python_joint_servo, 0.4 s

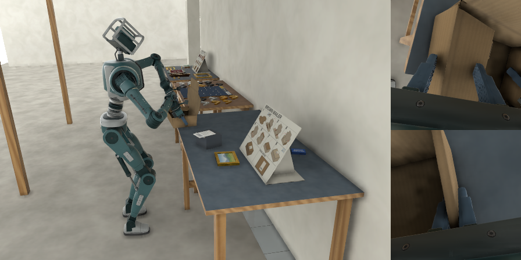R joints 36 36 -62 121 24 -89 61, 431 -114 849, 49 5 -87, 10 -100 0, 9. L joints 102 48 -131 129 40 -38 -63, 409 116 895, 42 -38 -82, 7 -89 45, 55. Torso joints 410. Base. Camera 172 -2210 1567, 14 93 -34, 99 -16 -2
right.servo_j([0.630, 0.623, -1.079, 2.105, 0.411, -1.549, 1.068])
right.gripper.move(0.009)
left.servo_j([1.784, 0.834, -2.285, 2.250, 0.690, -0.665, -1.106])
left.gripper.move(0.055)
torso.move(0.410)
base.move(0.000, 0.000, 0.000)

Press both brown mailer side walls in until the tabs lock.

right.servo_j([0.624, 0.626, -1.082, 2.102, 0.415, -1.528, 1.061])
right.gripper.move(0.000)
left.servo_j([1.735, 0.597, -2.217, 2.148, 0.870, -0.957, -1.197])
torso.move(0.411)
